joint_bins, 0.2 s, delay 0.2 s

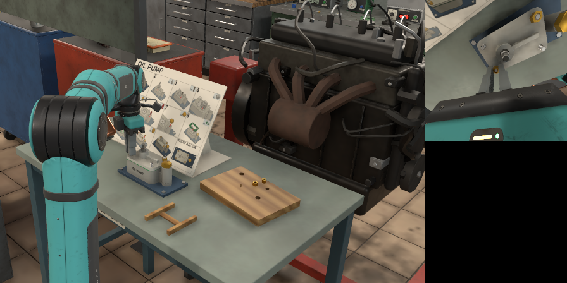R joints -44 4 99 0 77 -124, 513 439 924, 0 0 -100, -20 -98 0, 12. Camera -257 -671 1583, 64 64 -42, 71 -70 4

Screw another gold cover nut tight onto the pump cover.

128 127 129 128 127 210 1
